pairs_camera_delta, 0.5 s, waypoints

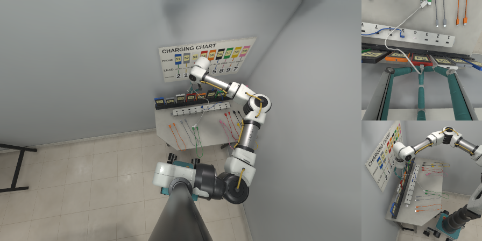R 85 -228 1047, -11 29 95, -96 -27 -3, 3, tips 0 -11 199, 7 7 199, -3 0 196. Base. Camera 1080, 0 -36 -93

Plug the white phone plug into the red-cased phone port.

position x=+0 y=+1 z=+1 rotation rx=+0.0 ry=+0.1 rz=-0.3 grip=-3 thumb thumb_x=+0 thumb_y=+14 thumb_z=-5 index index_x=-12 index_y=-17 index_z=-8 middle middle_x=+5 middle_y=-3 middle_z=-2 | base forward=+0 left=+0 turn_left=+0.0
